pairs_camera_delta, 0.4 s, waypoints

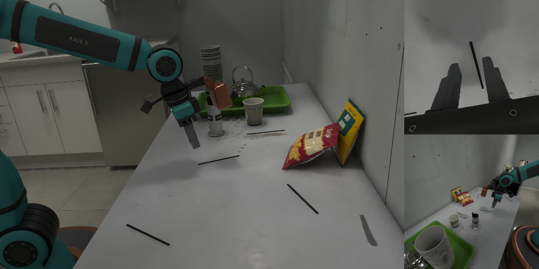R -22 18 898, 31 86 41, -24 -35 91, 28. Camera 431, -11 -92 -38

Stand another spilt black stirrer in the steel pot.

position x=+25 y=+39 z=+20 rotation rx=+2.3 ry=+3.9 rz=-10.2 grip=-4
